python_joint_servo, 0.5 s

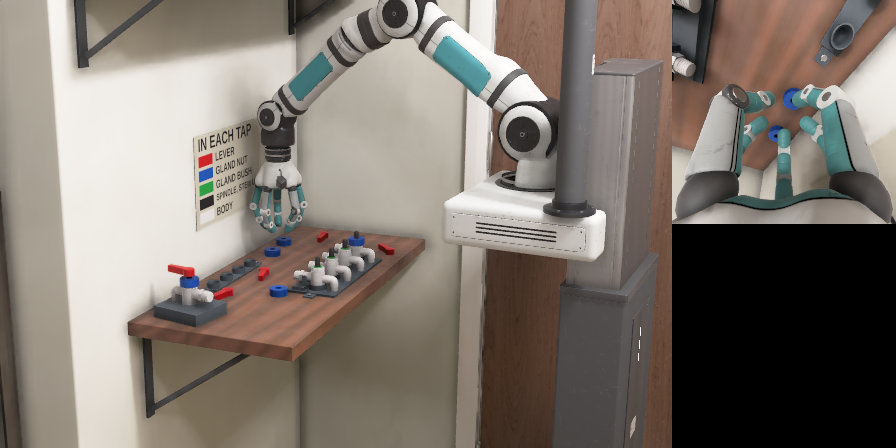R joints 6 47 84 0 49 13, 675 -69 77, 0 -1 -100, 94 -33 0, 44, tips 0 -30 147, 28 -9 147, 18 24 146, -17 24 146, -28 -9 147. Torso joints 705. Base. Camera -485 1873 666, 45 -86 -25, -89 -46 0
arm.servo_j([0.112, 0.822, 1.458, -0.006, 0.863, 0.230])
arm.gripper.move(0.044)
arm.move_thumb(0.000, -0.030, 0.147)
arm.move_index(0.028, -0.009, 0.147)
arm.move_middle(0.018, 0.024, 0.146)
arm.move_ring(-0.017, 0.024, 0.146)
arm.move_little(-0.028, -0.009, 0.147)
torso.move(0.705)
base.move(0.000, 0.000, 0.000)

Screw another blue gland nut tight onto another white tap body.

arm.servo_j([0.105, 0.924, 1.372, 0.001, 0.841, -0.165])
arm.move_index(0.029, -0.009, 0.147)
arm.move_ring(-0.017, 0.024, 0.147)
